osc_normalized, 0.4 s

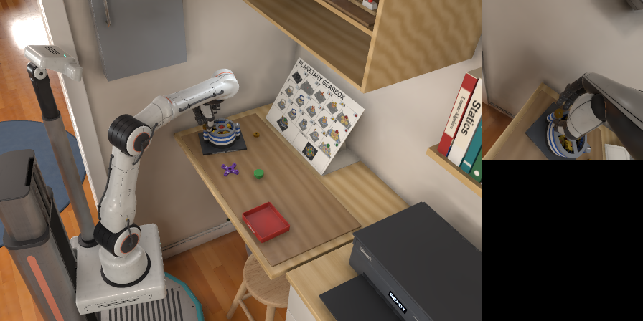R 430 443 109, 1 0 -100, -26 96 0, 34, tips 21 39 176, 34 94 178, 8 94 178, -14 57 94, -30 56 85. Base. Camera 215 -1037 1245, 18 73 -67, 97 -23 1

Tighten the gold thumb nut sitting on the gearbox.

[0.000, 0.000, 0.000, 0.000, 0.000, 0.000, 0.67, 0.000, 0.032, 0.000, 0.000, -0.039, 0.000, 0.005, -0.044, 0.000, 0.000, 0.000, 0.000, 0.000, 0.000, 0.000, 0.000, 0.000, 0.000]
